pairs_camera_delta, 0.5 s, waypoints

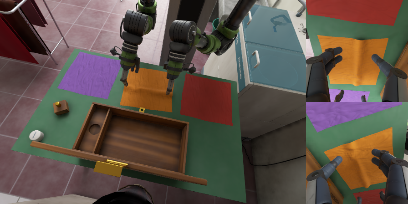R -105 -119 712, -8 47 88, 38 -80 46, 71, tips 0 -45 145, 12 43 147, -12 43 147. L 76 -82 707, -7 47 88, -19 86 -48, 71, tips 0 45 145, 12 -43 147, -12 -43 147. Base. Camera 651, 8 -47 -88

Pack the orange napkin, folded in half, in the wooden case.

R: position x=+0 y=+26 z=+53 rotation rx=+0.4 ry=-0.1 rz=-0.5 grip=+1 thumb thumb_x=+0 thumb_y=+0 thumb_z=+0 index index_x=+0 index_y=+2 index_z=+0 middle middle_x=+0 middle_y=+0 middle_z=+0 | L: position x=-1 y=+15 z=+59 rotation rx=+0.7 ry=-1.9 rz=-3.1 grip=+1 thumb thumb_x=+0 thumb_y=+0 thumb_z=+0 index index_x=+0 index_y=+0 index_z=+0 middle middle_x=+0 middle_y=-1 middle_z=+0 | base forward=+0 left=+0 turn_left=+0.0
